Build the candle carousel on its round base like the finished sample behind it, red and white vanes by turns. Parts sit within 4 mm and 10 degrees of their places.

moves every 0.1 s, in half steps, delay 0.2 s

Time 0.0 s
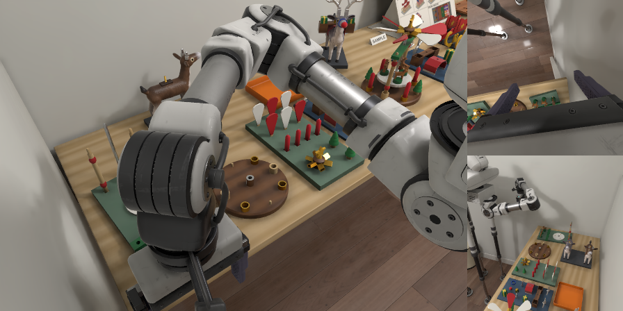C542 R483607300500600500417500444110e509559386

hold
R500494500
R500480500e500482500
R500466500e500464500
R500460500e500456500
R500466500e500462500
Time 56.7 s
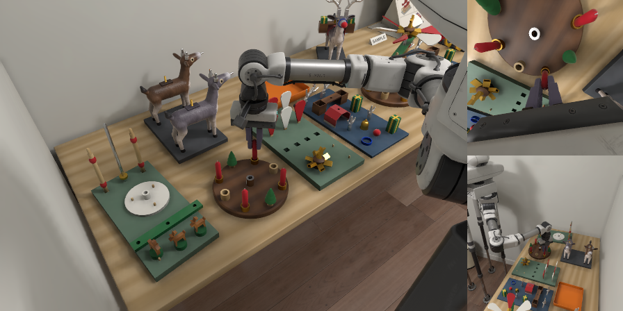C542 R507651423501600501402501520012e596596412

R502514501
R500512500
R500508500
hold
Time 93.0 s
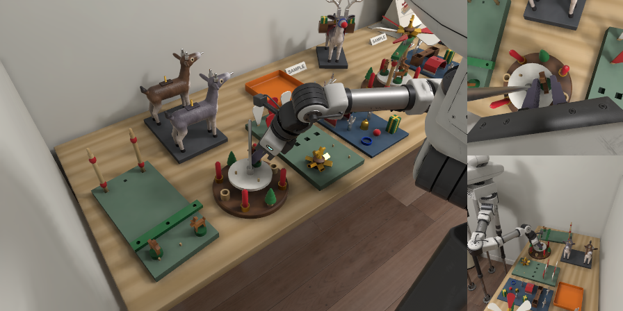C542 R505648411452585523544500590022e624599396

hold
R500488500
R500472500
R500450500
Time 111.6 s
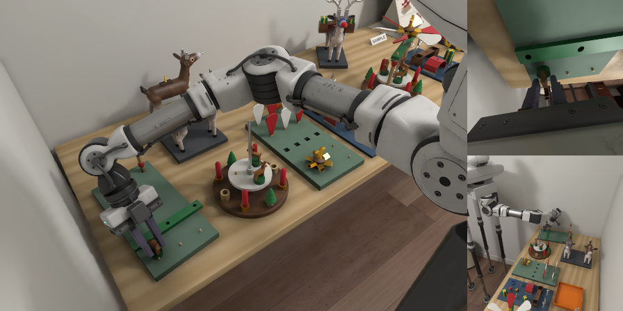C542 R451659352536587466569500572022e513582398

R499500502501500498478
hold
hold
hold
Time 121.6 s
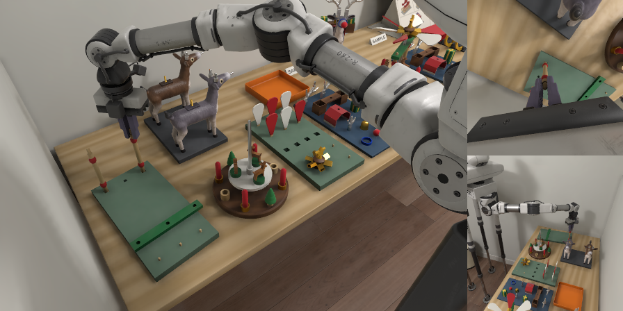C542 R430634419500600500598501481011e518561401

R506466496
R515460492500496500500
R537452491500488500500
R561448495501478498500
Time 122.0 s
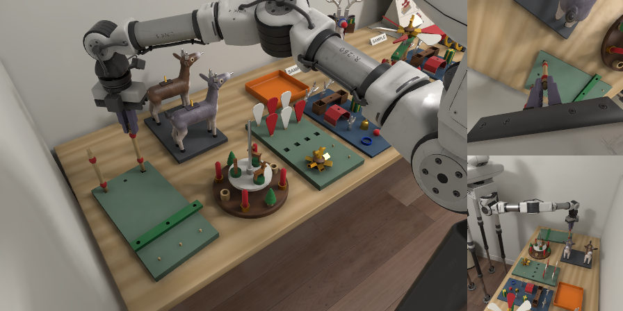C542 R431627418500600501598501482011e520557401

R578452500499470497500
R583456504498466499500
R585462509498464499500
R589466510500462500500e591488526
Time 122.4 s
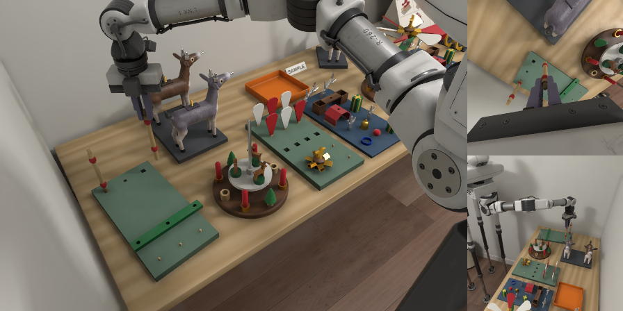C542 R446617418500600501600500502011e536547407

R591470511500462500500e595502525
R591472511498464499500e591498517
R591476511499464497500e588506514
R592480509501464498500e590520515
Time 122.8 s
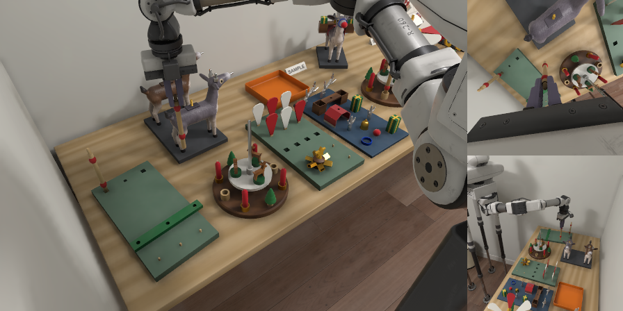C542 R466610420499600500595501530011e556545412

R592484509500464500500
R592486507500462500500
R594492503498462499500
R594498501499464497500
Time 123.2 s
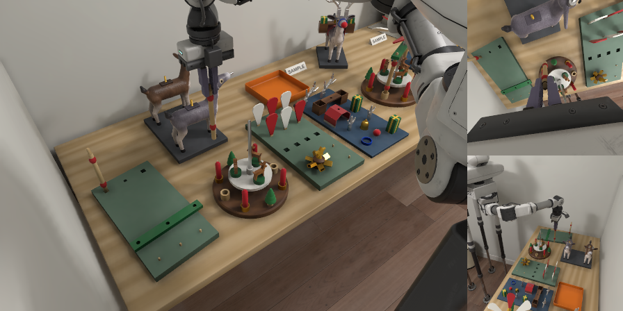C542 R486606422499600501583500555011e577547413

R593508499501464498500
R590516494500464500500
R583530485500464500500
R573544476500466500500
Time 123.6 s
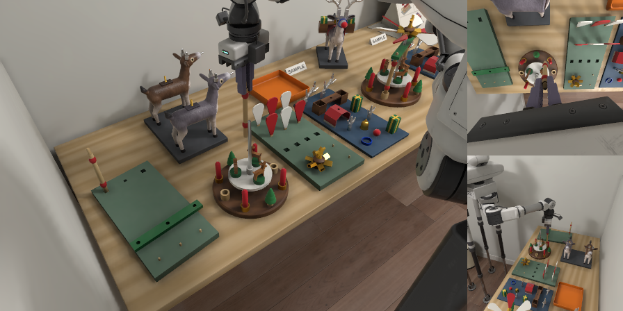C542 R506607422499600501565500576011e596549410

R553556467500472500500
R533560464498478499500
R516548471499486497500
R504530482
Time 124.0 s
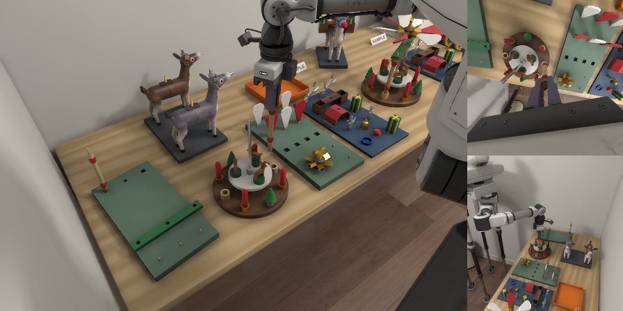C542 R518618416499600500547500588011e609556406

R499514491
hold
R500500500
hold
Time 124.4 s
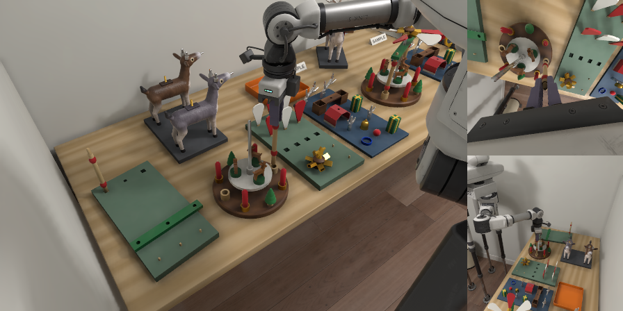C542 R519623413500600500545500589011e609557407

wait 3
R502504501502500501500
R504508501
R504510501
R501512503
R500514500
R500516500
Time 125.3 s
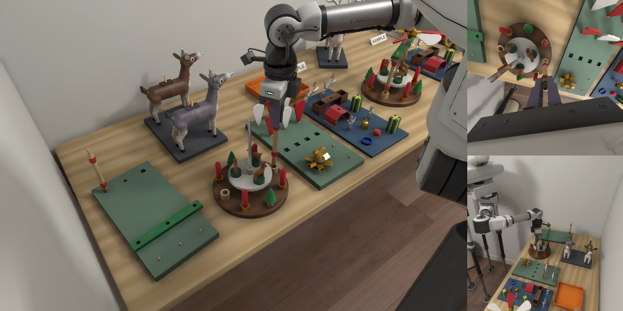C542 R519624413500600501545500589011e610558407

R500518500
R500520500502500501500
R500518500
R500514500
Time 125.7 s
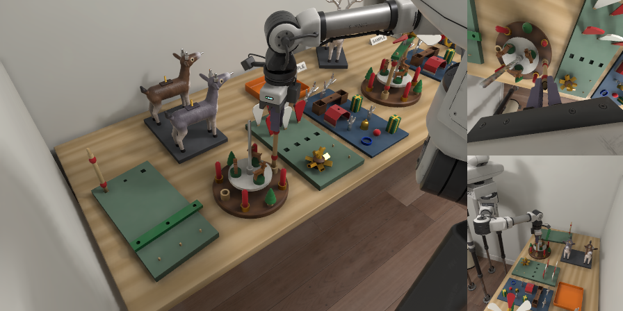C542 R519628413499600501545499589011e610560407

R500510500
R500504500
hold
hold
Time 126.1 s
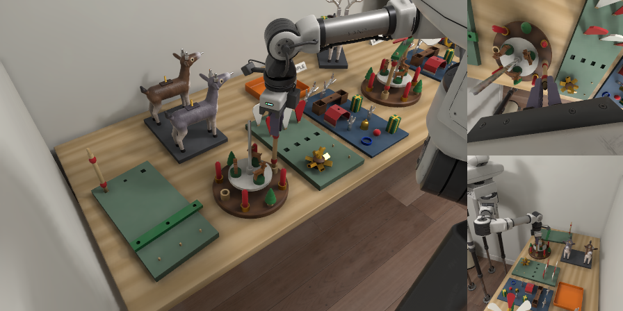C542 R519630413499600502545499589011e610561407

R500504500500500500516
hold
hold
hold
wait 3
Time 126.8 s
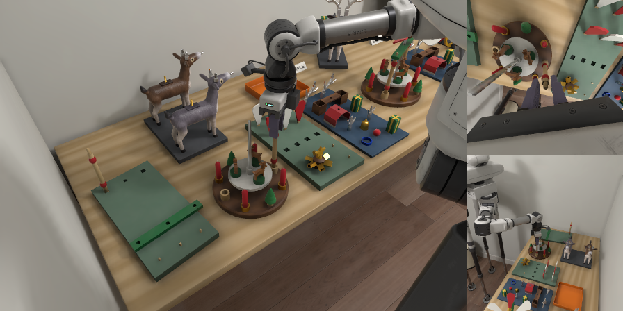C542 R519631413499600502545499589027e610561407

hold
hold
hold
hold
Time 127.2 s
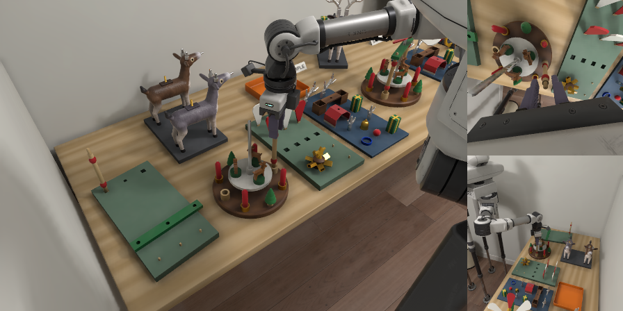C542 R519631413499600502545499589027e610561407

R500488500e504506499
R500472500e501496498
R498452499e499476496
R490438499
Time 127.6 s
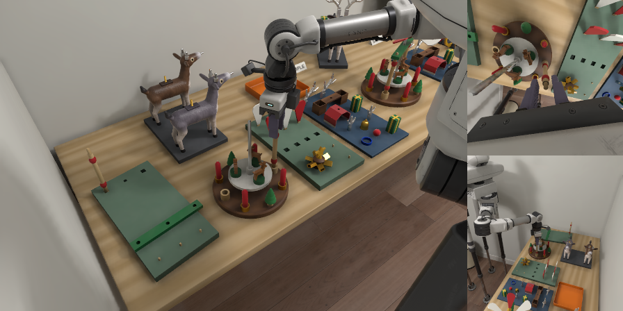C542 R519629413499600502545499589027e610561407

R464436494499498502500
R435446493499496504500
R412460492501494504500
R401474488503492505500
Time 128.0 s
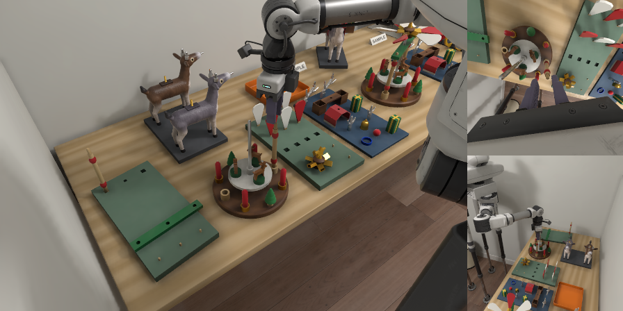C542 R514616413498600502544499590027e604554409

R396484489503492505500
R394492488503492505500
R394496490502492507500
R394498490502492507500
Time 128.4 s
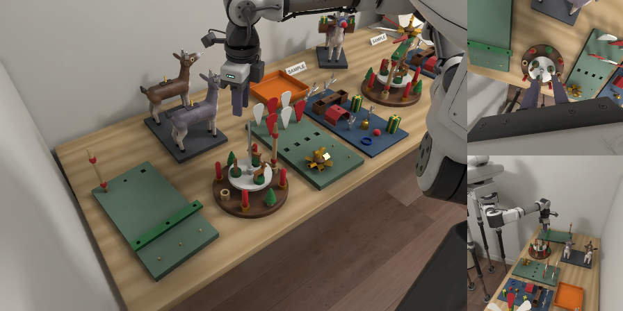C542 R492611410495600502539500592027e583552414

R394502490502492507500
R392504490502494507500
R394508490502494507500
R394510490502492507500
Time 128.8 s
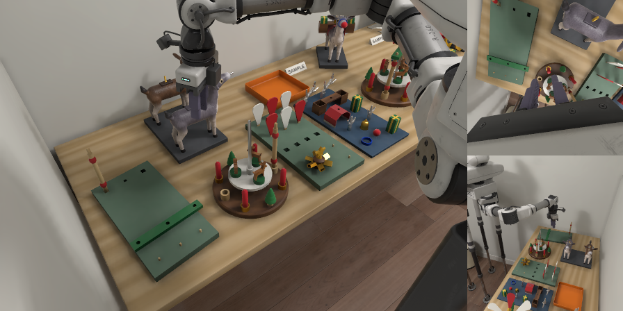C542 R469611408490599503533500594027e562553415

R394510490502492507500
R396512491504492506500
R396516491504492506500
R395518493502494507500
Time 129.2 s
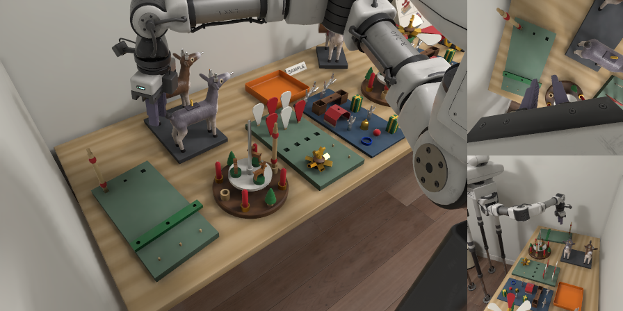C542 R446613406486599504528500596027e542556412

R395520493502494507500
R398522492502492507500
R408526493503494505500
R422528495503496505500
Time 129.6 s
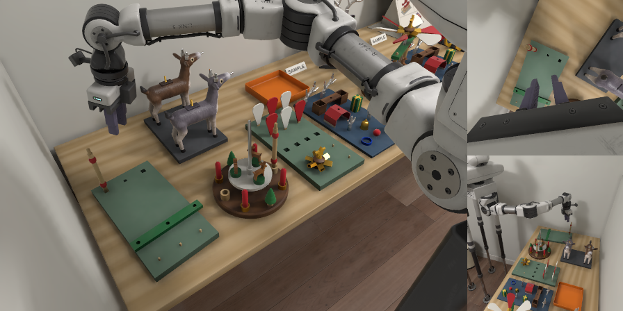C542 R423617403482598504523500597027e522561403

R446528497
R473522499
R491512503
hold
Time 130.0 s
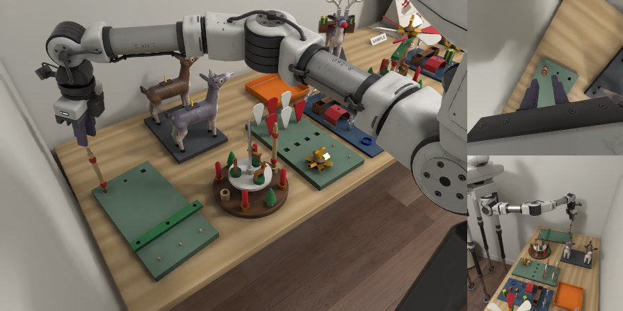C542 R408623402480598505520500598027e511566396

R500500500
R500500500
hold
hold
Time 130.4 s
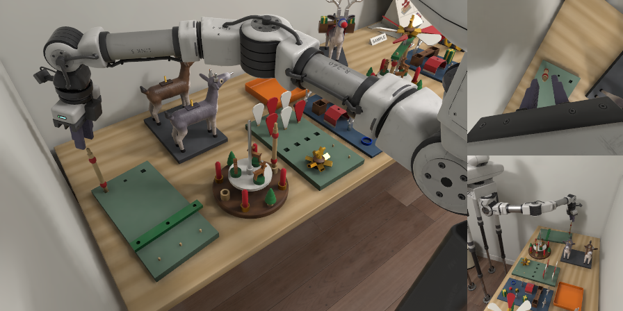C542 R408623402479598505520499598027e510566396

hold
R501510498498500499500
R503522497497500497500
R503536497497500497500
R501544498
R500540500
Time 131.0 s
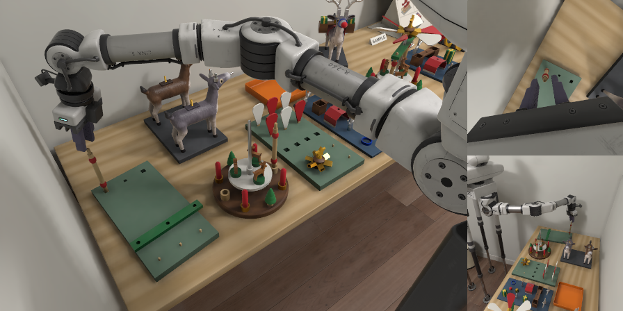C542 R408627401481598503520501598027e510568396

R502526501
R502514501
hold
hold
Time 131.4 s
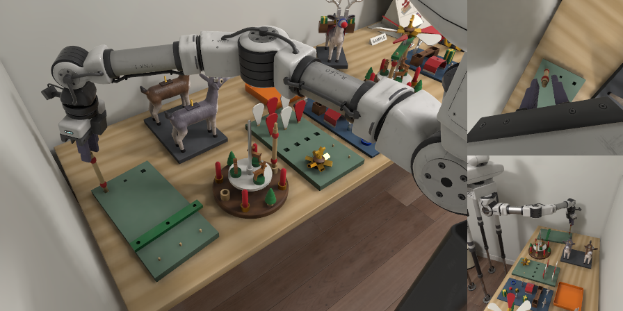C542 R408634401481598503520501598027e510572396

R501500498500500500474
hold
R500498500
hold
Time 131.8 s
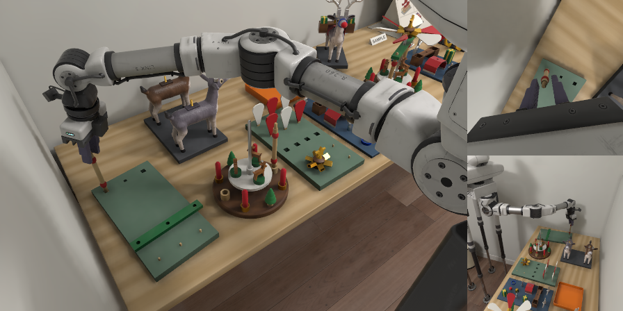C542 R408634401481598503520501598018e510572396

hold
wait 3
R500490500
R500478500
R508468502
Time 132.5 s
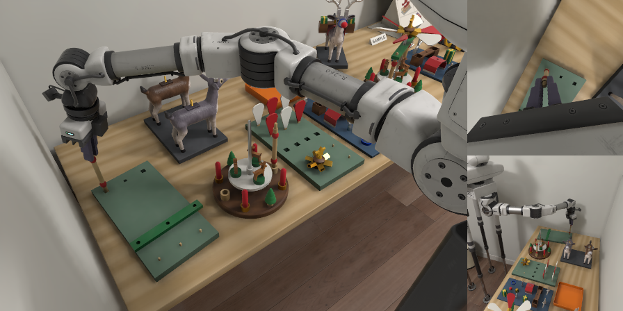C542 R408634401481598503520501598010e510571396

R518466504
R543464504
R570466500
R590472496
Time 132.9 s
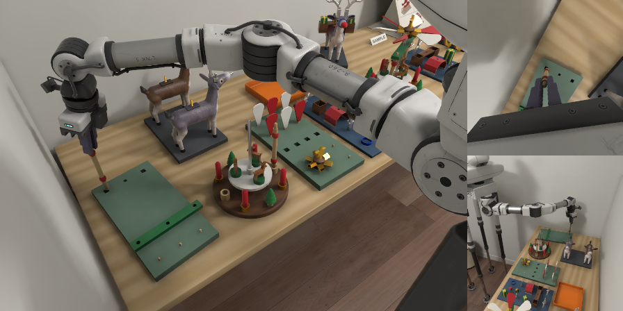C542 R411627402481598503520501598010e515567400

R597478492e593484550
R603486488
R604492486
R604496484500500500500
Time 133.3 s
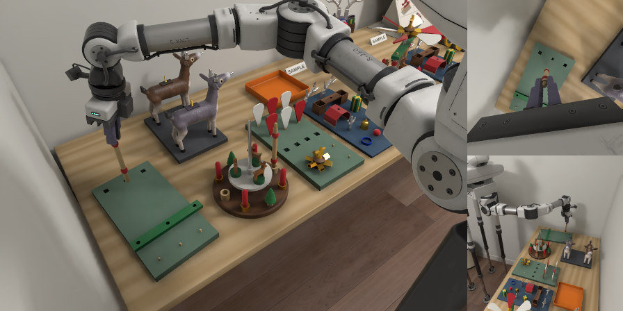C542 R430621401480598503521501598010e535562410

R605498482
R605500482500500500500
R605504482
R605506482501498498500
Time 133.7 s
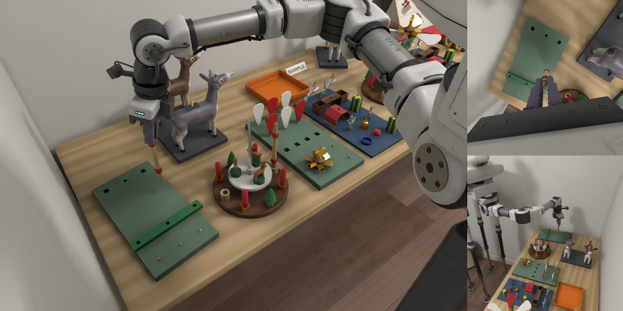C542 R453620397480598504521500598010e556559416

R603506481
R594508482500500500500
R581508484
R559506488500500500500
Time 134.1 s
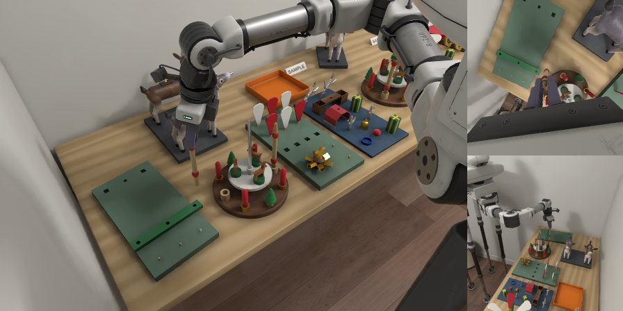C542 R476621394480598505520500598010e577558416

R536504493
R516502497
R504502499
hold
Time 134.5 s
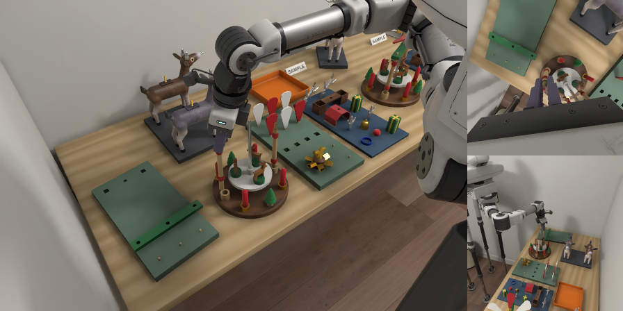C542 R487623391479598505520500598010e586558415

hold
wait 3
R500504500
R499508502501500498500
R499510502
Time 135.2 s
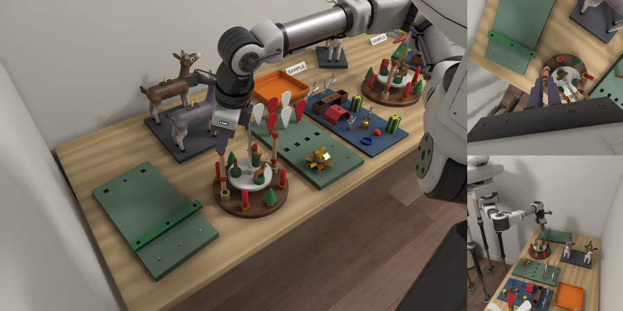C542 R487623391479598505520500598010e586558415

R500512500499500497500
R500514500
R500516500
R500518500
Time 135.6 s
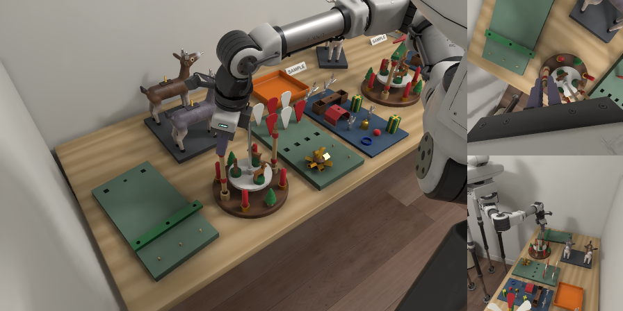C542 R487625392481598504520500598010e585559415

R500520500
R500518500
R500516500
R500510500
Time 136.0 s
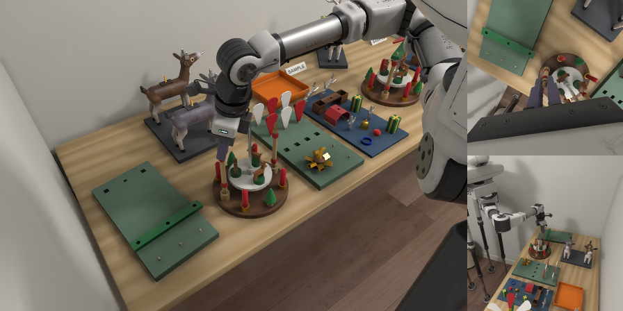C542 R487629392481598504520500598010e584561416

hold
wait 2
R500504500500500500516
hold
hold
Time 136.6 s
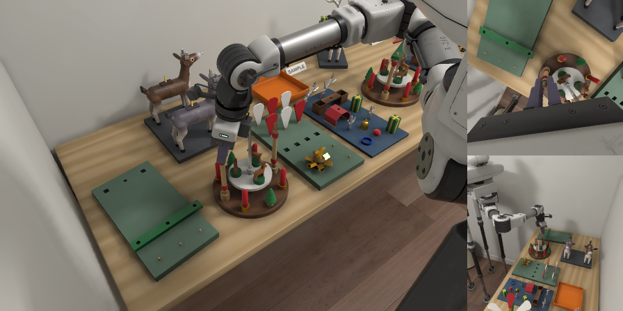C542 R487631392481598504520500598010e584561416

hold
hold
hold
R500498500
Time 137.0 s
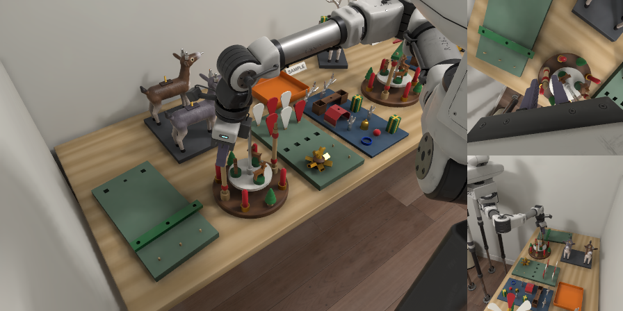C542 R487631392481598504520500598026e584562416

hold
hold
hold
hold
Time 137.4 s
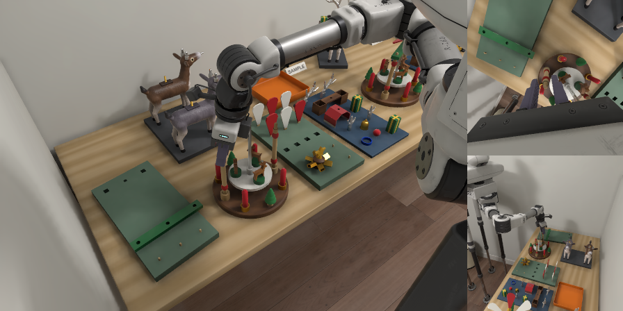C542 R487631392481598504520500598026e584562416

hold
hold
hold
hold
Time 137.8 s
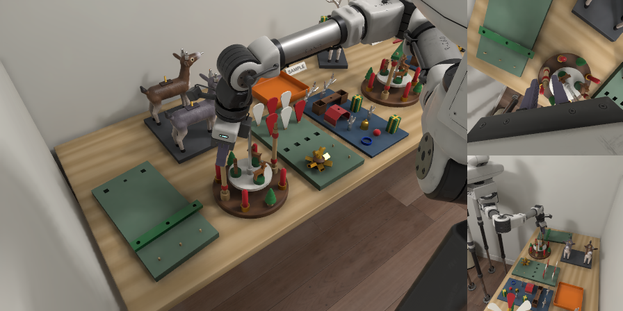C542 R487631392481598504520500598026e584562416

hold
hold
hold
hold
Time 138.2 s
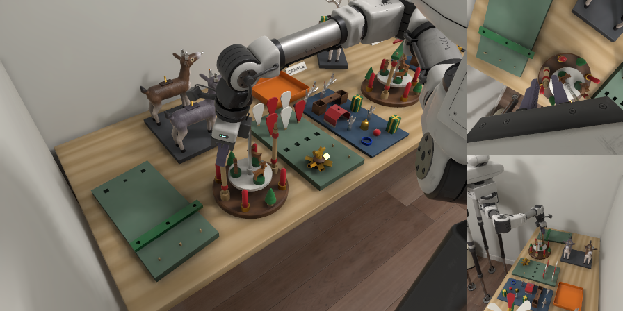C542 R487631392481598504520500598026e584562416

hold
R500488500
R500472500
R500456500
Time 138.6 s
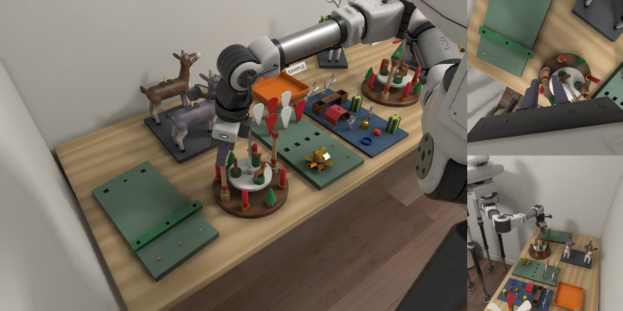C542 R487631392481598504520500598026e584561416

R497448497500498500512
R484464491501492498500
R471488484501486496500
R461514479500478494500
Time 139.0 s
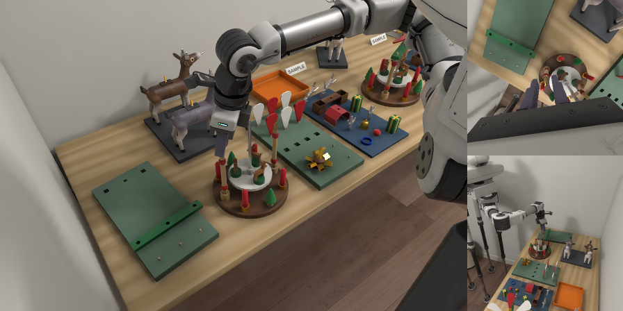C542 R486621391481598504519499598026e583557415

R454532474500470494500
R452544472502466492500
R452548472502464492500
R454548472501462492500
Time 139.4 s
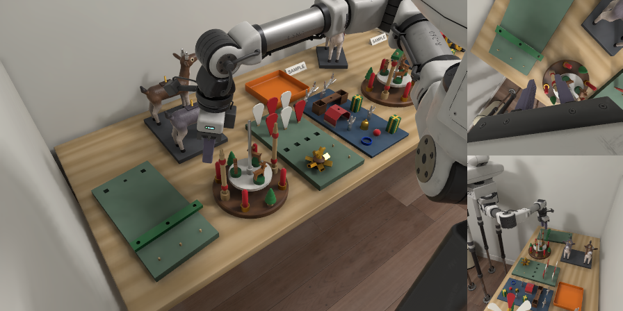C542 R477625386485599502500498600038e569559417

R456548475501462492500
R458550474502464492500
R460552474502464492500
R459552476502464492500
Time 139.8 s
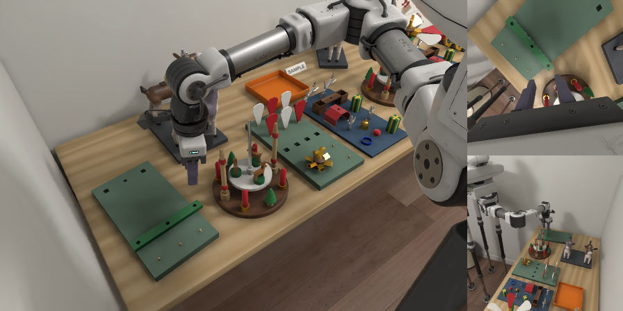C542 R468636380491600499472498596038e553565416

R459550476502464492500
R461548477502466492500
R465546478500470494500
R474536483499482496500
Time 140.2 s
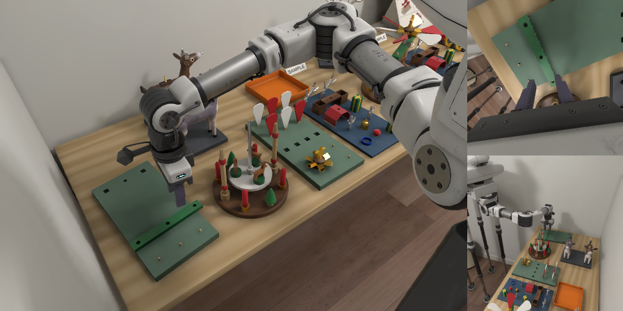C542 R459647375498600500447499585038e539570413

R480524489501492498500
R489512494
hold
hold
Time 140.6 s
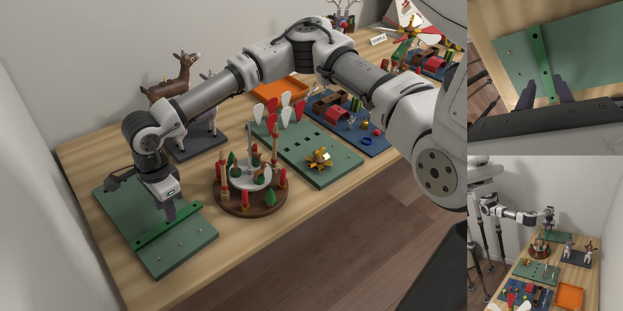C542 R454654372501600500437501578038e532574410

hold
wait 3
R502510501
R501522503499498502500
R499534502499496502500
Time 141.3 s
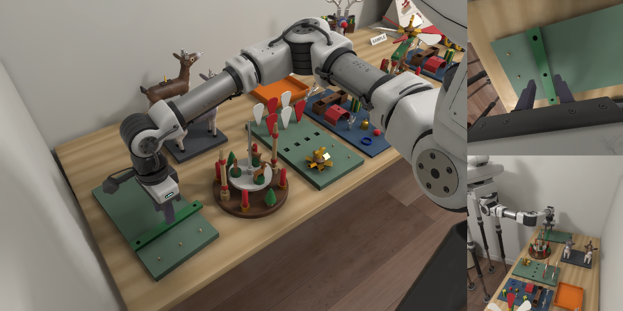C542 R453654372501600500437501578038e532574410

R500538500e502526501
R500534500e502522501
R499524502e502514501
R500512500e502506501
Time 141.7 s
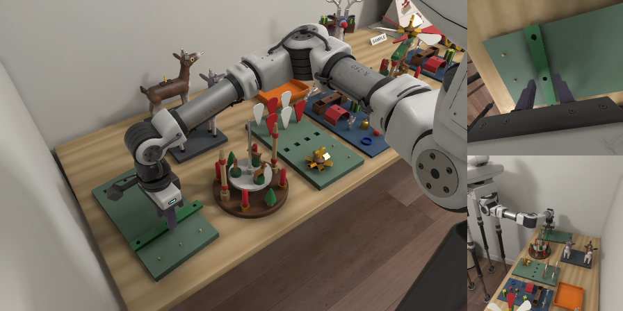C542 R454662372500600499436500577038e532579410

Re502502501
R500500500
R500500500500500500462
R500500500
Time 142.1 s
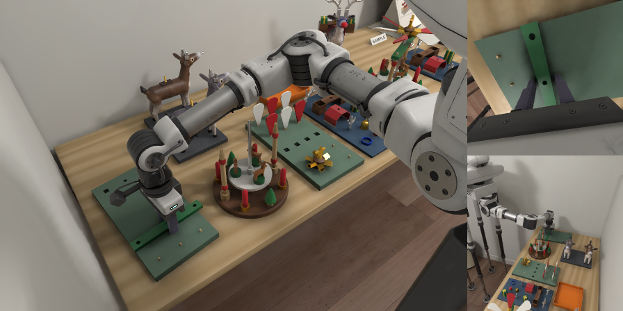C542 R454664372500600499436500577038e532580410

hold
hold
hold
hold
hold
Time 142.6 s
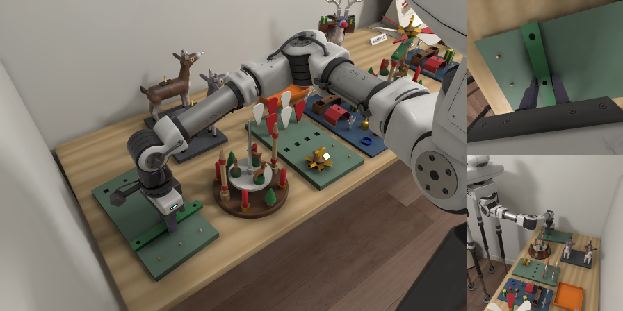C542 R454664372500600499436500577024e532580410

hold
R500488500
R499472502
R503450511
R509432524
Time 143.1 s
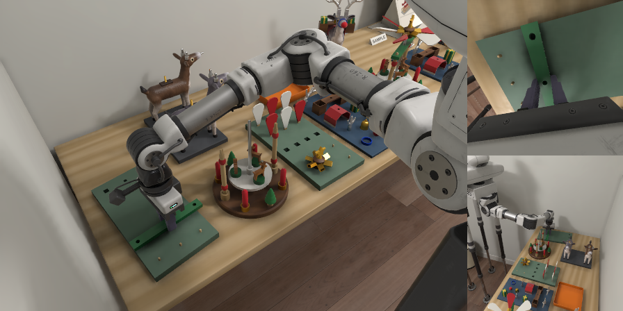C542 R454661372500600500436500577023e533578410

R524420537500502500500
R536416545500504500500
R546418551500504500500
R552424553500504500500
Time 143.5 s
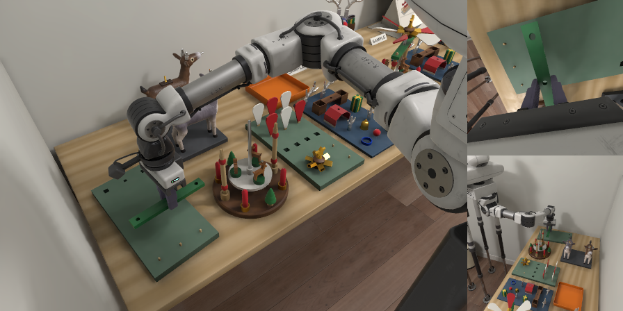C542 R458645379499600500437500578023e541569413

R557428552501504498500
R560430553501504498500
R565434553500504500500
R570438550500504500500
